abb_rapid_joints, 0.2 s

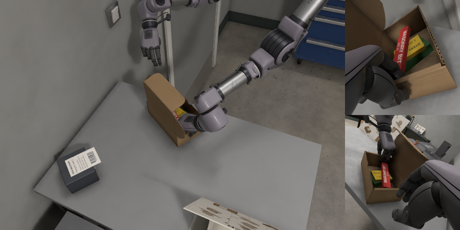R joints 7 13 100 55 -77 -45, 486 -200 162, 3 27 -96, 61 75 23, 22, tips 15 29 124, 22 65 125, 5 65 125, -11 40 66, -27 37 59. L joints 33 -4 46 37 -69 -84, 567 112 48, 3 -5 -100, -26 96 -6, 3, tips 11 -37 124, 21 -53 125, 5 -58 123, -12 -43 56, -28 -40 51. Torso joints 691. Base. Camera 977 649 1012, -33 -53 -78, -81 59 -5
T_ROB_R: MoveAbsJ [6.6,13.1,100.4,55.4,-77.2,-44.9], vmax, fine, tool0;
T_ROB_R: g_MoveTo 21.6;
T_ROB_R: Set_thumb [14.7,28.5,124.2];
T_ROB_R: Set_index [22.1,65.5,125.3];
T_ROB_R: Set_middle [5.0,64.8,125.4];
T_ROB_R: Set_ring [-11.3,39.6,66.0];
T_ROB_R: Set_little [-26.9,37.1,59.4];
T_ROB_L: MoveAbsJ [33.4,-4.4,46.0,36.9,-69.4,-83.5], vmax, fine, tool0;
T_ROB_L: g_MoveTo 3.3;
T_ROB_L: Set_thumb [11.1,-37.2,124.0];
T_ROB_L: Set_index [21.0,-53.1,124.6];
T_ROB_L: Set_middle [5.0,-57.8,123.2];
T_ROB_L: Set_ring [-11.8,-42.8,55.8];
T_ROB_L: Set_little [-27.8,-40.3,51.1];
Set_torso [690.5];
Set_base [0.0,0.0,0.0];

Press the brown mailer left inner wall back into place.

T_ROB_R: MoveAbsJ [5.2,12.9,101.8,56.8,-77.2,-54.2], vmax, fine, tool0;
T_ROB_R: g_MoveTo 22.7;
T_ROB_R: Set_thumb [14.2,28.2,124.2];
T_ROB_R: Set_index [22.2,65.4,125.4];
T_ROB_R: Set_middle [5.0,64.7,125.6];
T_ROB_R: Set_ring [-11.3,39.4,66.0];
T_ROB_R: Set_little [-27.1,37.6,60.0];
T_ROB_L: MoveAbsJ [34.1,-4.3,42.8,37.4,-68.2,-84.1], vmax, fine, tool0;
T_ROB_L: g_MoveTo 0.0;
T_ROB_L: Set_thumb [20.1,-75.0,104.1];
T_ROB_L: Set_index [19.9,-36.0,116.0];
T_ROB_L: Set_middle [5.0,-41.7,116.1];
T_ROB_L: Set_ring [-11.6,-42.6,55.6];
T_ROB_L: Set_little [-27.5,-40.0,51.4];
Set_torso [689.7];
Set_base [-0.1,0.0,0.0];
